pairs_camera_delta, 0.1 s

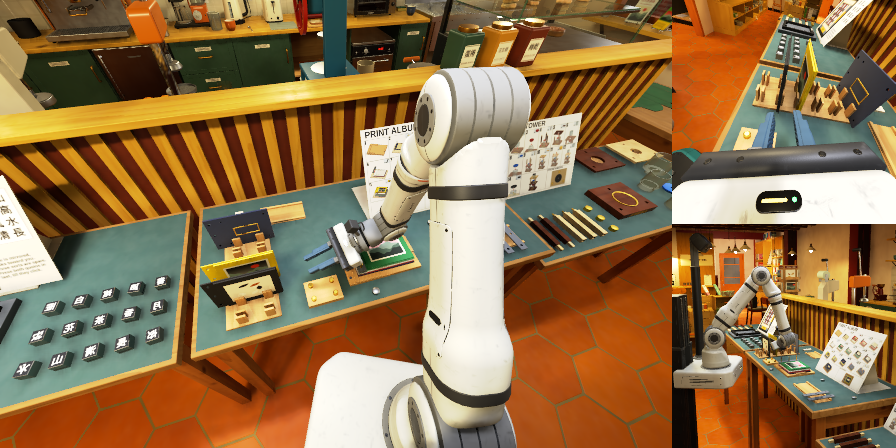R -64 103 676, -88 46 13, -38 -84 38, 26. Base. Head 9 49. Camera 667, 0 -66 -75

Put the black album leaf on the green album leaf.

position x=-20 y=+11 z=-5 rotation rx=-14.0 ry=-3.0 rz=+7.9 | head pan=-0.1 tilt=+0.0
